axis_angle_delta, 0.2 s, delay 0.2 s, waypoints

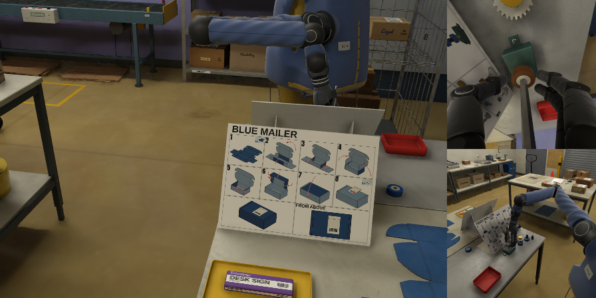R 518 -516 847, 25 18 -95, -42 90 6, 55, tips 0 -40 176, 15 38 178, -15 39 178. Base. Camera 1493 -1711 1529, -72 52 -47, 57 82 2

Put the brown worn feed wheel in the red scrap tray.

position: -0.1 -0.1 0.0; rotation: -0.94 -0.24 -0.24 0.1; gripper: 3.9; thumb: 0.0 1.2 0.0; index: 0.0 -1.2 0.0; middle: 0.0 -1.1 0.0
base: 0.0 0.0 0.0
